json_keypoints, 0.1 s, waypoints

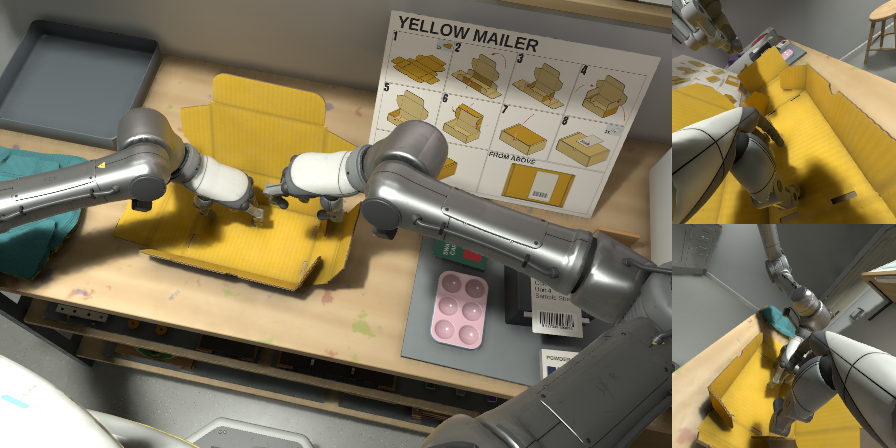R 503 -71 155, 1 17 -98, 4 98 18, 27, tips 15 21 122, 17 81 123, 7 47 80, -11 44 71. L 532 65 16, 1 0 -100, -8 100 0, 41, tips 12 -11 132, 16 -89 133, 7 -47 80, -11 -44 71. Base. Camera 101 -188 969, 43 7 -90, 20 -98 2
{"right": {"points": [502.1, -92.0, 273.4, 502.1, -94.0, 151.2, 504.0, -48.1, 159.4], "thumb": [14.8, 20.9, 122.3], "index": [16.6, 81.0, 123.1], "middle": [6.7, 46.7, 80.5], "ring": [-10.7, 43.5, 71.3]}, "left": {"points": [531.2, 64.9, 136.5, 529.6, 95.7, 16.5, 534.3, 34.6, 16.4], "thumb": [12.3, -10.9, 131.7], "index": [16.4, -89.5, 132.8], "middle": [6.8, -47.1, 80.4], "ring": [-10.6, -43.6, 71.2]}, "base": [0.0, 0.0, 0.000]}

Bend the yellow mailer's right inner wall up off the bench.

{"right": {"points": [505.6, -82.1, 289.1, 505.9, -88.3, 167.0, 508.0, -42.1, 173.6], "thumb": [14.9, 20.6, 122.2], "index": [16.7, 80.5, 123.2], "middle": [6.8, 46.7, 80.6], "ring": [-10.7, 43.7, 70.5]}, "left": {"points": [531.5, 65.1, 156.5, 529.4, 96.8, 36.5, 534.4, 33.6, 36.5], "thumb": [12.3, -10.0, 131.6], "index": [16.7, -92.3, 133.6], "middle": [6.8, -47.1, 80.6]}, "base": [0.3, 0.6, 0.000]}
